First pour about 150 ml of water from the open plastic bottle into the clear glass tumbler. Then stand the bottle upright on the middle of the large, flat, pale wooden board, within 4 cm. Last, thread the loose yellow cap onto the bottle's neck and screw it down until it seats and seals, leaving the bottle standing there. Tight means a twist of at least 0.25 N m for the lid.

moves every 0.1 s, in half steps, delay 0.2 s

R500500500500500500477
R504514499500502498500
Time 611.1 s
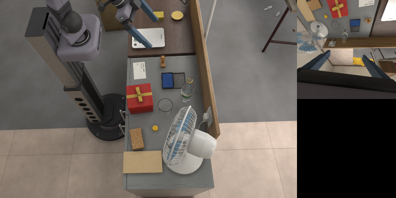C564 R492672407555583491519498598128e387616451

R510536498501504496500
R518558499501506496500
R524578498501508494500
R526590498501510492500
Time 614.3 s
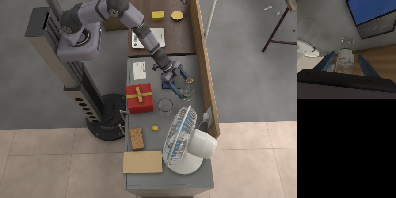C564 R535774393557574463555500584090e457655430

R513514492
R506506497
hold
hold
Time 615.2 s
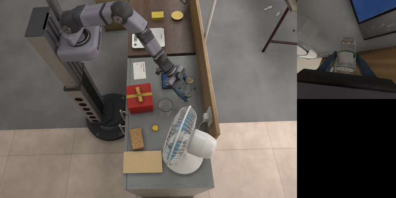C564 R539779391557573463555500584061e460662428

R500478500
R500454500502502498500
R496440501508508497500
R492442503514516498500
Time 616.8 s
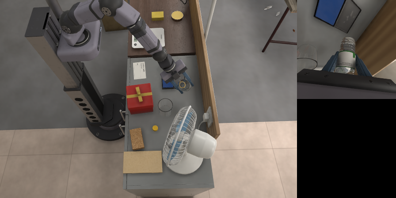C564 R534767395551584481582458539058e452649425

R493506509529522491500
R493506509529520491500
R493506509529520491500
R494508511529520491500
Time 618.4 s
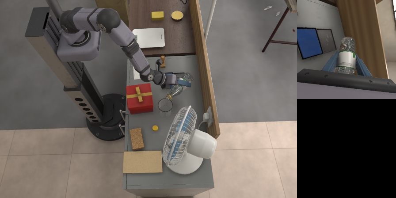C564 R533770402571568518569437464058e449656411

hold
hold
hold
hold
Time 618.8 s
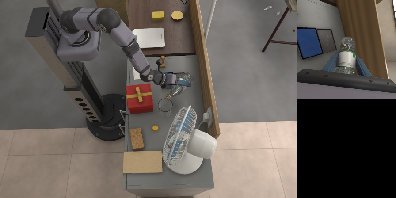C564 R533770402571568517569437464058e449656411

hold
hold
hold
hold
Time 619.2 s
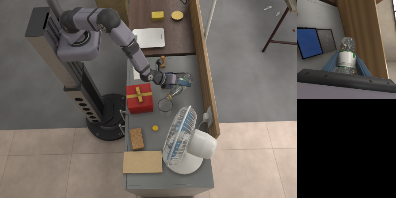C564 R533770402571568517569437464058e449656411

hold
hold
hold
R498490500507500495500
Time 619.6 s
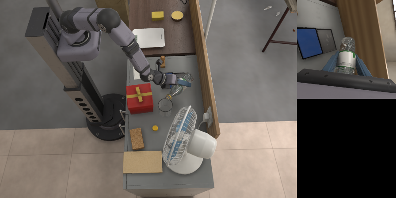C564 R533770402571568517569437464058e449656411

R496482501513500490500
R496478501514500488500
R500476502514500488500
R500478502515500490500
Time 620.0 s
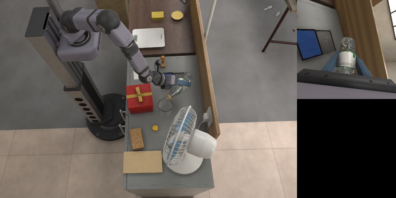C564 R533768402573565521567437461058e448657409

R500480500511500490500
R500486500505500493500
R500492502502500498500
R500496502502500500500
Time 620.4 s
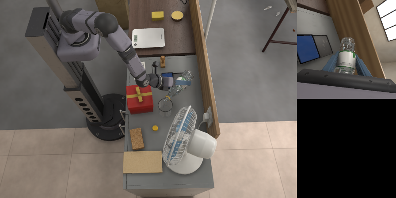C564 R533764403579556527561436454058e447658406

R500494500
R498494498502500498500
hold
R500498500502500500500
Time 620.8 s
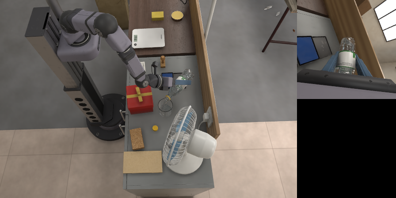C564 R533763403579555527561436453058e447658406

R500496500502500500500
R500494500502500498500
hold
R498496500
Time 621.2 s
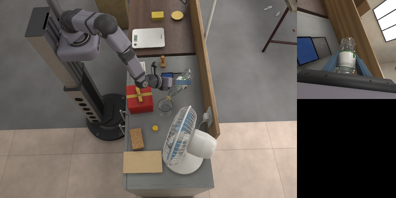C564 R533762403580553528560436452058e446658406

R498496500502500498500
R500496500
R500496500
R500496500502500500500
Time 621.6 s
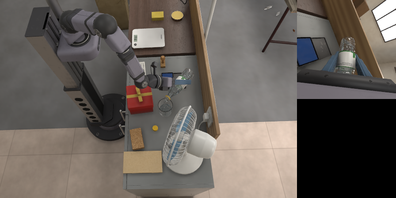C564 R533761403581552529559436451058e446658405

R498496500
R498496500502500498500
R500494500
hold
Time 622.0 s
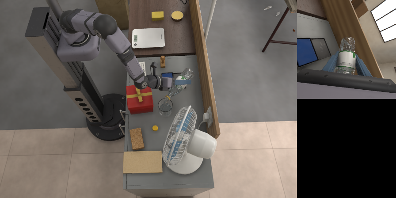C564 R533761403581551529559436450058e446658405

R500496500502500500500
R498496500502500498500
R498496500502500498500
R500496500
